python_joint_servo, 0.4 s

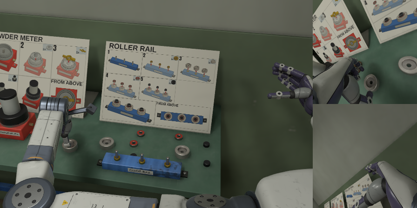R joints 32 19 -22 138 16 -54 99, 499 -32 1180, 38 92 4, 87 -38 31, 96, tips 15 -12 123, 21 106 124, 4 106 125, -13 107 122, -28 104 102. L joints 63 82 -60 81 79 -56 11, 558 594 923, 0 0 -100, -98 -19 0, 40, tips 15 -9 116, 15 -85 117, 7 -43 74, -10 -40 65, -22 -39 59. Torso joints 623. Base. Camera -279 346 1640, 82 -4 -57, -4 -100 2
right.servo_j([0.550, 0.330, -0.384, 2.416, 0.271, -0.936, 1.730])
right.gripper.move(0.096)
right.move_thumb(0.015, -0.012, 0.123)
right.move_index(0.021, 0.106, 0.124)
right.move_middle(0.004, 0.106, 0.125)
right.move_ring(-0.013, 0.107, 0.122)
right.move_little(-0.028, 0.104, 0.102)
left.servo_j([1.104, 1.427, -1.046, 1.417, 1.376, -0.984, 0.200])
left.gripper.move(0.040)
left.move_thumb(0.015, -0.009, 0.116)
left.move_index(0.015, -0.085, 0.117)
left.move_middle(0.007, -0.043, 0.074)
left.move_ring(-0.010, -0.040, 0.065)
left.move_little(-0.022, -0.039, 0.059)
torso.move(0.623)
base.move(0.000, 0.000, 0.000)

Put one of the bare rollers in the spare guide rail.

left.servo_j([1.056, 1.427, -1.066, 1.419, 1.372, -0.919, 0.214])
left.move_ring(-0.010, -0.040, 0.066)
